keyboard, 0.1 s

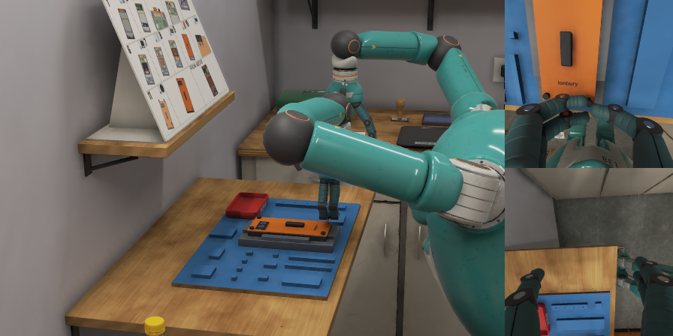R 217 572 2025, 0 100 1, 97 1 -24, 126, tips 0 -75 146, 12 74 147, -12 74 147. L 153 649 1673, -2 100 -5, 24 5 97, 2, tips 0 11 129, 12 -10 131, -12 -6 129. Base. Camera 1602, -1 30 95, 100 2 0

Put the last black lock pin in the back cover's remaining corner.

L> f1 x2
